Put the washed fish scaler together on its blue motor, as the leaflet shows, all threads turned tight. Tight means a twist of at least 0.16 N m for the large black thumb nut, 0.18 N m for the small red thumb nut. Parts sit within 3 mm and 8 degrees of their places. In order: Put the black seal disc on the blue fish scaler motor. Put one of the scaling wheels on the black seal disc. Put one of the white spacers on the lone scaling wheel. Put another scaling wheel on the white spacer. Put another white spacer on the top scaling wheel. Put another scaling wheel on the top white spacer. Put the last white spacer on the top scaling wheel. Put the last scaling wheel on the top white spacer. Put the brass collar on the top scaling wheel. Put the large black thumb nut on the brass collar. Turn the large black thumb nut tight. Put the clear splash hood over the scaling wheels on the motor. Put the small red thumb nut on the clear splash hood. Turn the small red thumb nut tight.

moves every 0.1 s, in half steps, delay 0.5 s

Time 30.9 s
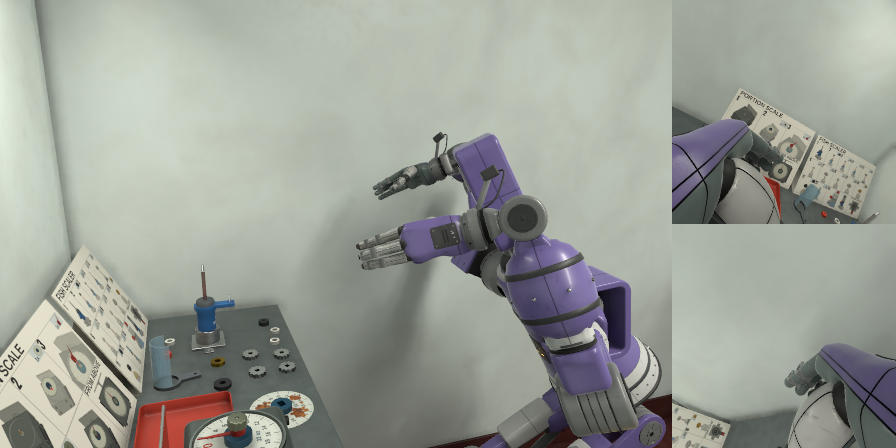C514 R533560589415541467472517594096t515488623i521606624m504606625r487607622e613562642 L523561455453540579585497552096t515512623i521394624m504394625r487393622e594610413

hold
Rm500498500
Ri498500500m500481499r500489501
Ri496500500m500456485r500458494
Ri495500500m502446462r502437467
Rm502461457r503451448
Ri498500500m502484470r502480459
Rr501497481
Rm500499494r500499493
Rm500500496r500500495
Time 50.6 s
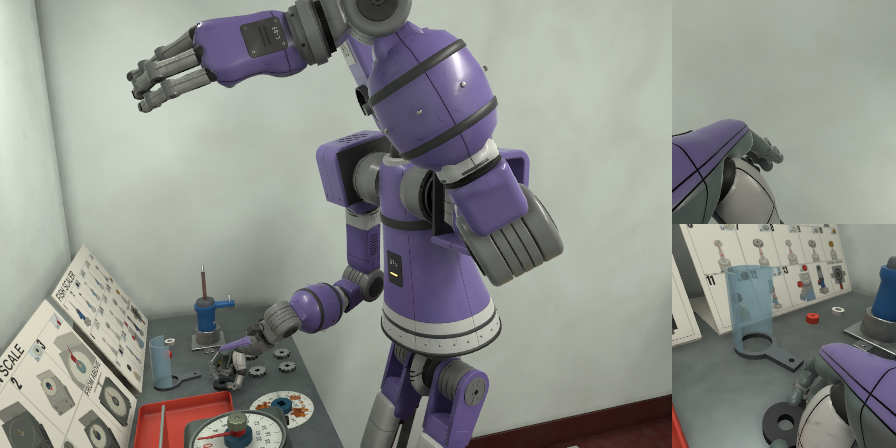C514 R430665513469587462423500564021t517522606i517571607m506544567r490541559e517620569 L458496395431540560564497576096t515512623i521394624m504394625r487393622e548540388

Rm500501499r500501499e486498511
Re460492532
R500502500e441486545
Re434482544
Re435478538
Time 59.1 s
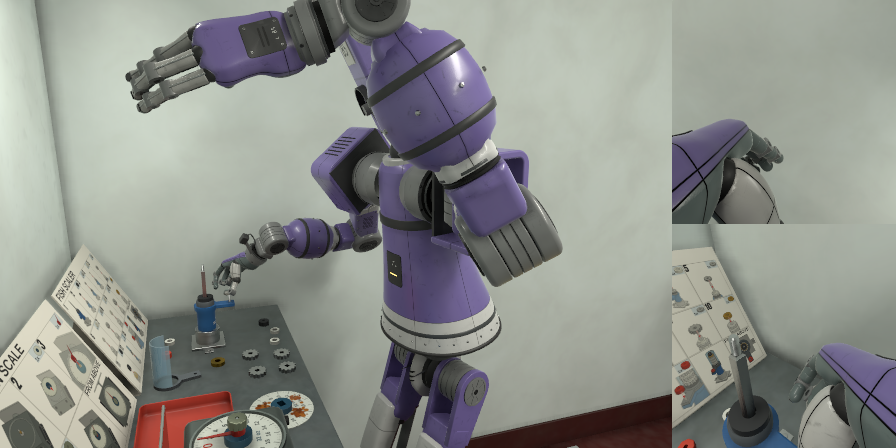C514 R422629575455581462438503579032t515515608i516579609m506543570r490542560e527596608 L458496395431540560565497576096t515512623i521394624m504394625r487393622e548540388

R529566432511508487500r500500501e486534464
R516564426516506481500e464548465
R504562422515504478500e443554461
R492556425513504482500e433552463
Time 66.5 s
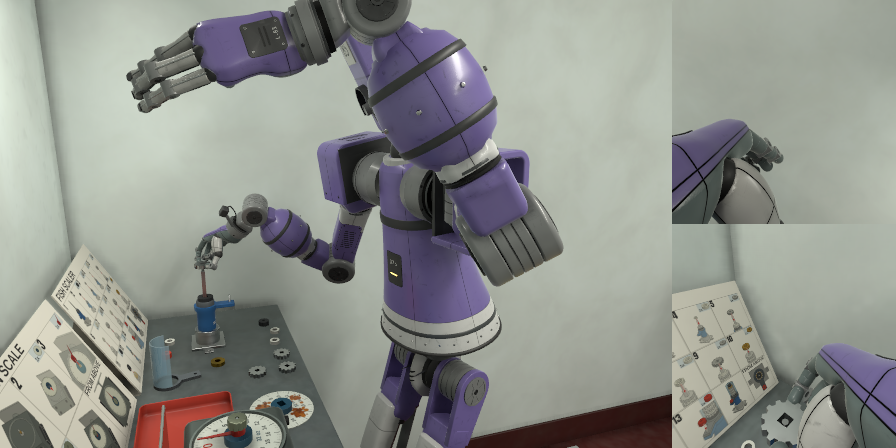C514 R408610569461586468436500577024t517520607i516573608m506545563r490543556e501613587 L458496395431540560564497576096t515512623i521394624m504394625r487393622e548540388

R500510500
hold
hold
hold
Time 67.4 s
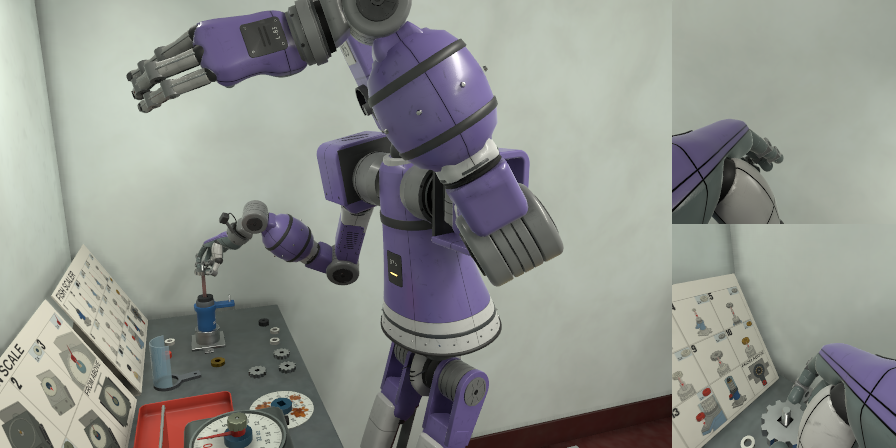C514 R407614569461586468436500577024t517520607i516573608m506545563r490543556e503614586 L458496395431540560564497576096t515512623i521394624m504394625r487393622e548540388

R500552500
R500536500
R500518500
R500506500
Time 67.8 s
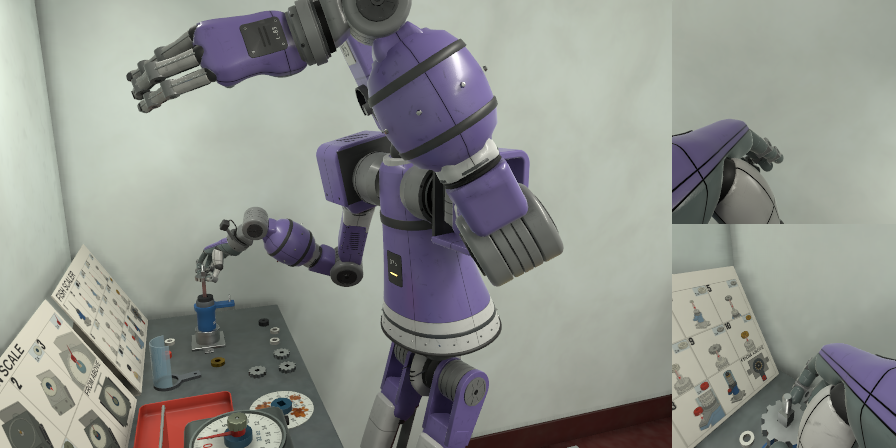C514 R407621569461586468436500577024t517520607i516573608m506545563r490543556e508615584 L458496395431540560564497576096t515512623i521394624m504394625r487393622e548540388

hold
hold
R500500500t500505499i501494499
Rt500502500i500498500
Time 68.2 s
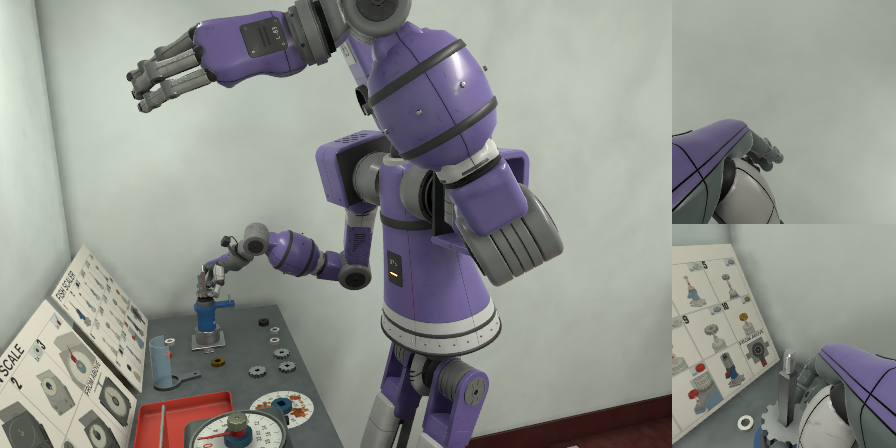C514 R408630569461586467436501577024t517520607i516573608m506545563r490543556e512616582 L458496395431540560564497576096t515512623i521394624m504394625r487393622e548540388

Rt500499500i500501500
R502498501t500498500e500496509
R510494507i500502500
R523488516t498498500i500502500
R553482528496500505500t499496502i499505501m500500502r500499501
R583482536490500511500m500499505r500499505
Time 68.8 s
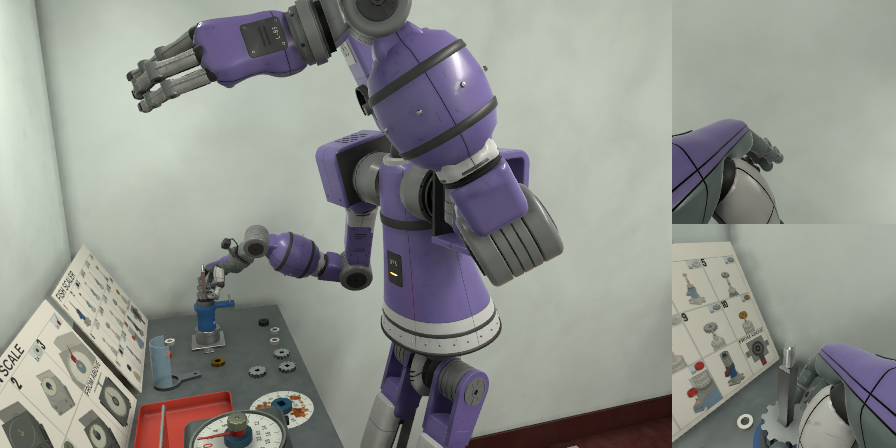C514 R408631569461586467436500577025t516520607i516574608m506545563r490543556e512616582 L458496395431540560564497576096t515512623i521394624m504394625r487393622e548540388

R601496531489500513500t500498501m500500506r500498506e635464519
R604514515492500512500m500500506r500498506e643442527
R597534496495500506500m500500505r500499505e626430528
R589550485m500499504e600432517
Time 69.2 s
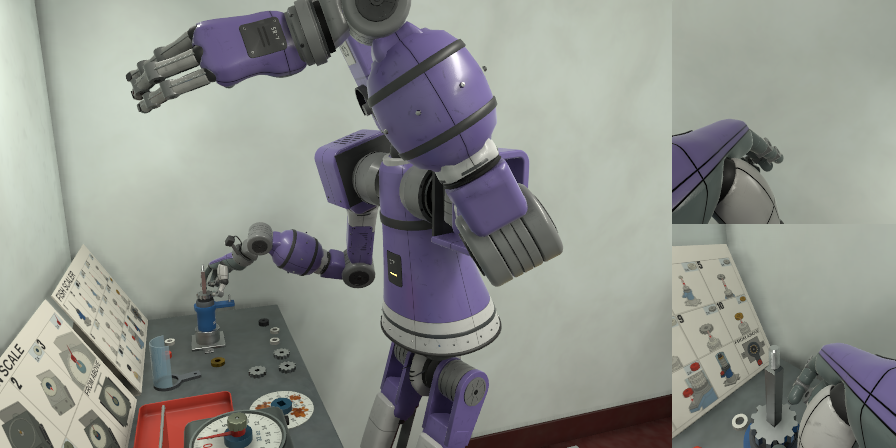C514 R415628573459584465436501577031t515516608i516578609m506545564r490542557e518615585 L457496395431540560565497576096t515512623i521394624m504394625r487393622e548540388

R580564477504500495500e573444511
R570572470510500489500r500500501e540462508
R558580468511500486500m500500501e516480508 Le494502499
R547586472510500485500e499492511 Le495502502
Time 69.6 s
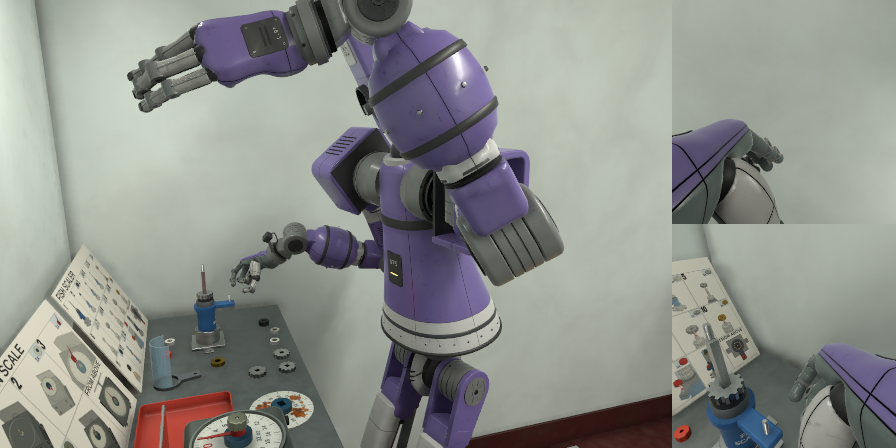C514 R434631575454580461436500577032t515515608i515580609m506544571r490540564e546604590 L458496395431540560565497576096t515512623i521394624m504394625r487393622e548540388

R529570481506500492500e489498514
R516556490e489500514
R506530496 Le505498498
R501510498
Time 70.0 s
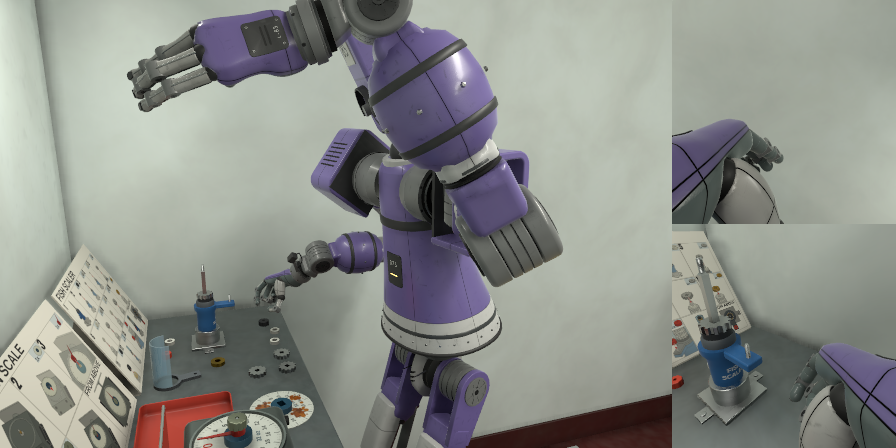C514 R450646570459585466436500577032t515515608i515580609m506543574r490540566e557595591 L457497395431540560564496576096t515512623i521394624m504394625r487393622e547541388

hold
hold
R499516502t501502498i501497498
R499532502t500502500i500497500e490506502
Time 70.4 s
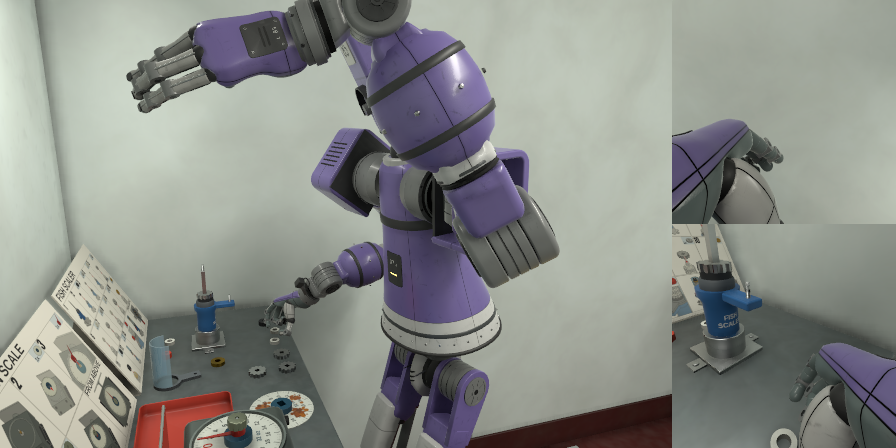C514 R455658567462587469436500577032t515515608i515580609m506543574r490540566e555595593 L457497395431540560564496576096t515512623i521394624m504394625r487393622e548541388

R500536500t500502499i500498499e486506506
R500528500e488504507
R500518500t500504499i500497498m500500497r500500498
R500510500t500500499i500500499m501500500r500500501
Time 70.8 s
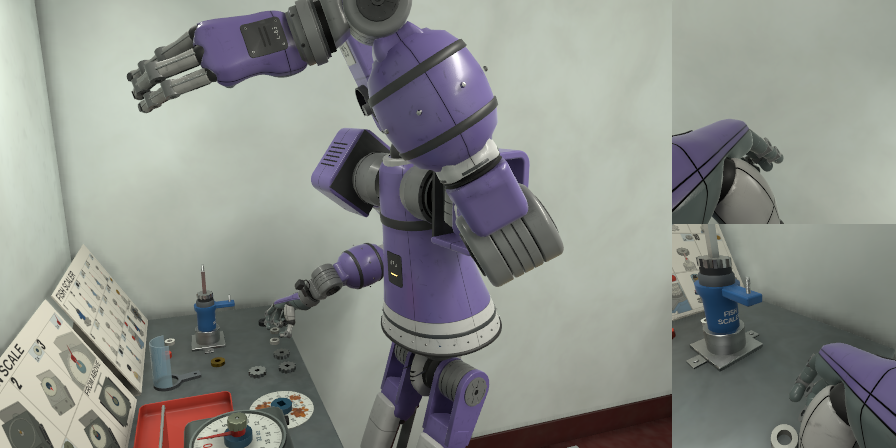C514 R454659567462587468436500577031t516515608i516579609m506543574r490540566e555596592 L458496395431540560564497576096t515512623i521394624m504394625r487393622e548540388

R500504500i500501500m500500501r500500501
Rt500498500r500500501
Rt500498500
Rt500498500
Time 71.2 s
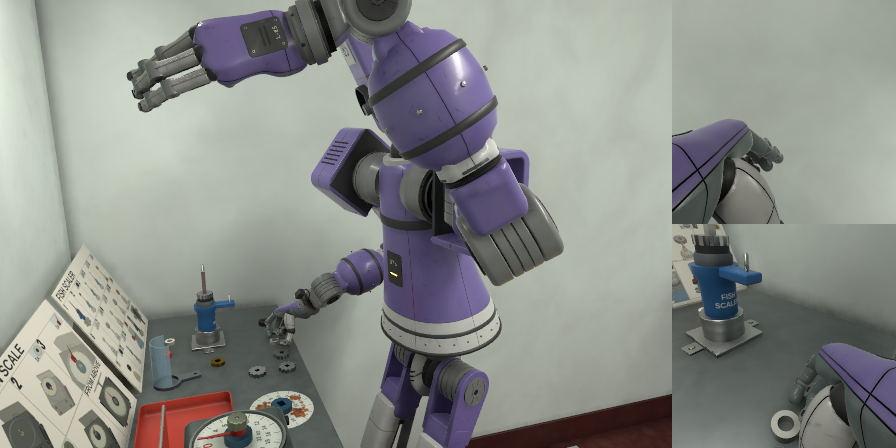C514 R454665567462587468436500577027t516518607i516576607m506544574r490540566e552597593 L458496395431540560564497576096t515512623i521394624m504394625r487393622e548540388

Rt500501500i500498500
Rt500504500i500495501
Rt500505500
Ri500495500
Ri501495500
Ri501495500
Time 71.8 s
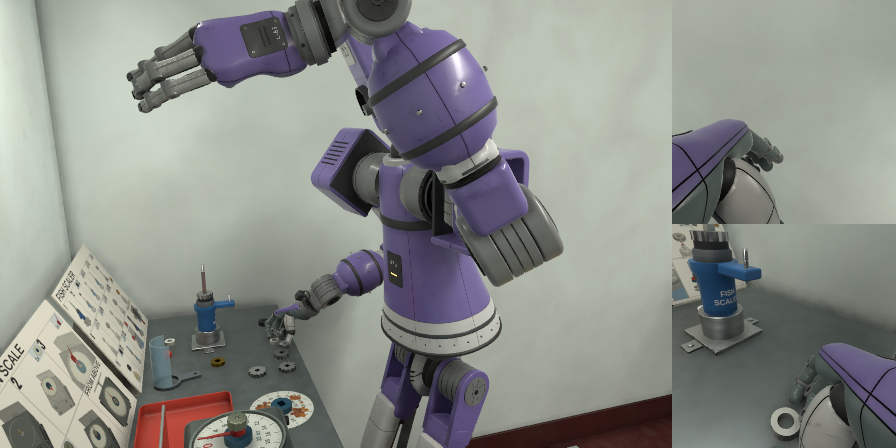C514 R454666567462587468436500577027t517518606i516576607m506544574r490540566e552597593 L458496395431540560564497576096t515512623i521394624m504394625r487393622e548540388

Rt500501500i501495500
Rt500504500i500495500
Ri500495500
Rt500505500i500495500
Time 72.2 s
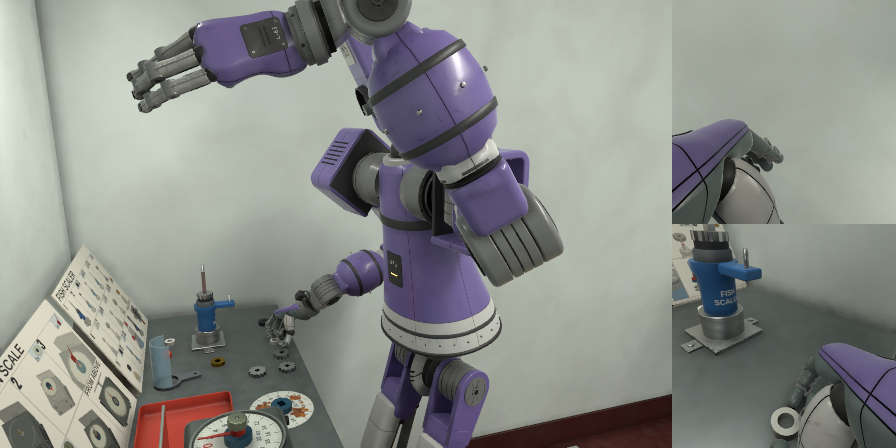C514 R454666567462587468436500577019t517522606i517570607m506543574r490540566e552597593 L458496395431540560564497576096t515512623i521394624m504394625r487393622e548540388

Rt499500500i500499500
Rt500502499i501497498m500500498r500500498
Rt500505498i501495497m500500497r500500497
Rm500500497r500500497
